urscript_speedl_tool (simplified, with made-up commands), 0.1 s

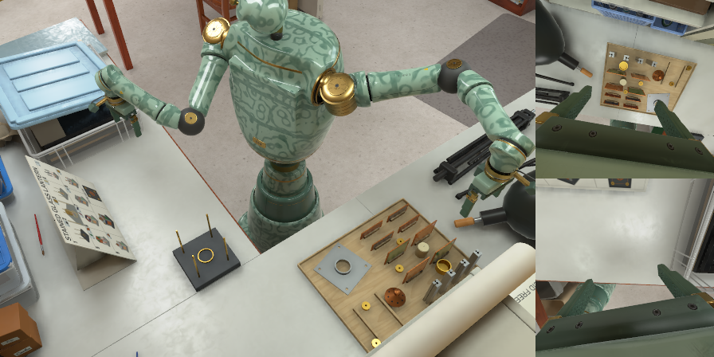R -530 1101 1162, 0 100 0, -77 0 64, 110. L 541 968 705, 0 100 1, -84 0 -54, 110. Base. Camera 2142, -2 77 64, 100 2 0

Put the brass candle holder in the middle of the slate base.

right: speedl(in_tool([0.000, 0.000, 0.000, 0.00, 0.00, 0.00]), a=5)
right: rq_move(0)
left: speedl(in_tool([-0.005, 0.005, 0.103, 0.00, 0.00, 0.00]), a=5)
left: rq_move(93)
set_base([0.000, 0.000, 0.00])
